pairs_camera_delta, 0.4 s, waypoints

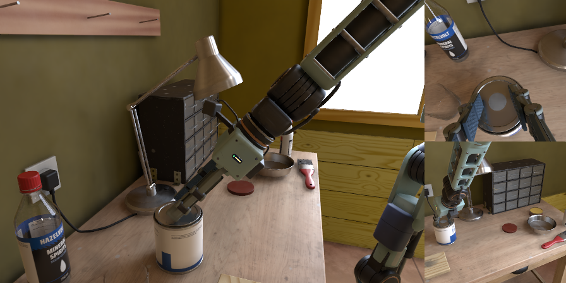R -57 112 553, -67 67 33, 13 -33 93, 45. Camera 1192, 1 -94 -33

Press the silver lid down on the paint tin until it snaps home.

position x=+0 y=+19 z=+6 rotation rx=+0.2 ry=+0.3 rz=-0.9 grip=-2
